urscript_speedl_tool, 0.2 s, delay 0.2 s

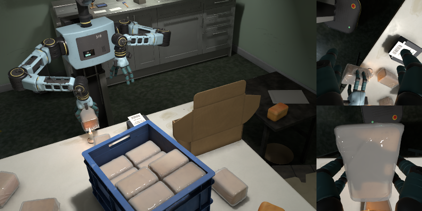R -445 953 1317, -7 98 16, 92 0 40, 77, tips 19 -44 131, 19 49 131, -19 47 131, -19 -46 131. L -252 813 1463, -6 99 -8, 80 0 -59, 112, tips 18 66 131, 19 -66 131, -19 -66 131, -19 66 131. Base. Camera 1064, -3 57 82, 100 6 0

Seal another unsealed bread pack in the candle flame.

speedl(in_tool([0.002, 0.026, 0.003, 0.00, 0.00, 0.00]), a=5) # right
rq_move(113) # right
set_thumb([0.000, 0.000, 0.000]) # right
set_index([0.000, 0.000, 0.000]) # right
set_middle([0.000, 0.000, 0.000]) # right
set_ring([0.000, 0.000, 0.000]) # right
speedl(in_tool([0.000, 0.000, 0.000, 0.00, 0.00, 0.00]), a=5) # left
rq_move(0) # left
set_thumb([0.000, 0.000, 0.000]) # left
set_index([0.000, 0.000, 0.000]) # left
set_middle([0.000, 0.000, 0.000]) # left
set_ring([0.000, 0.000, 0.000]) # left
set_base([0.000, 0.000, 0.00])
